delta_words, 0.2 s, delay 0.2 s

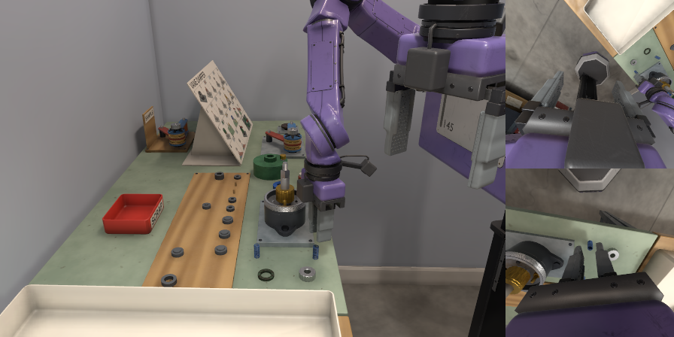R 122 442 684, 0 100 0, 29 0 -96, 25. L 189 167 396, 0 100 0, -51 0 86, 94. Base. Camera 500, -1 41 91, 100 3 0

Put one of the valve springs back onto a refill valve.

R down 10 away 1 tipaway 0 L right 0
